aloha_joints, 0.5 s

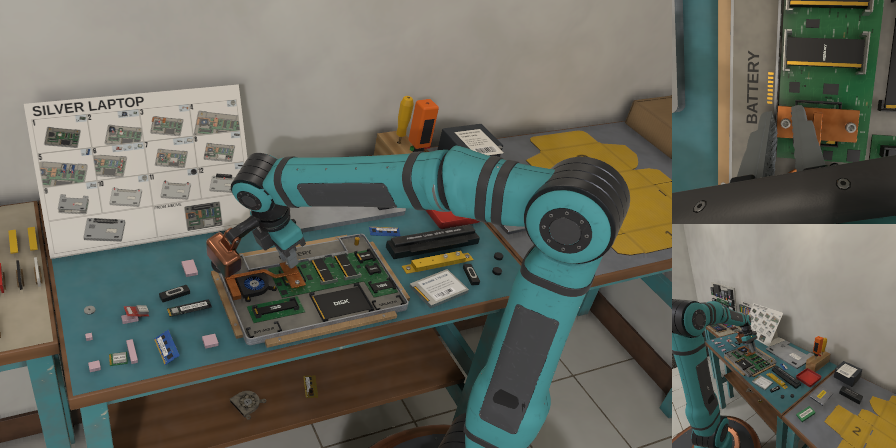R joints -30 -5 119 -19 74 -61, 516 178 39, 4 -34 -94, -99 -13 1, 16. Camera -431 733 994, 65 -45 -62, -50 -86 11
[-0.519, -0.088, 2.085, -0.336, 1.300, -1.068, 0.14]

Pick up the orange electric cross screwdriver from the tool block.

[-0.393, -0.124, 1.930, -0.275, 1.482, -1.054, 0.47]
